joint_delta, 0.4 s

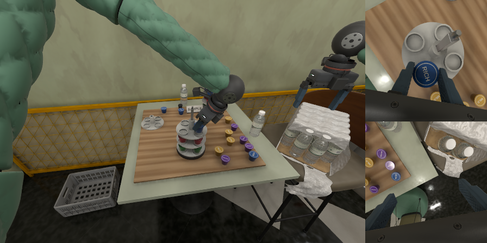R joints 101 67 -83 113 -80 104 -132, 670 -399 301, 0 0 -100, 0 -100 0, 110. L joints 131 12 -127 119 102 -76 150, 633 8 196, 23 40 -88, 86 -50 0, 41. Torso joints 541. Base. Camera 149 8 566, 80 11 -59, 14 -99 0

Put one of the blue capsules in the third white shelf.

L495497498498495503502496
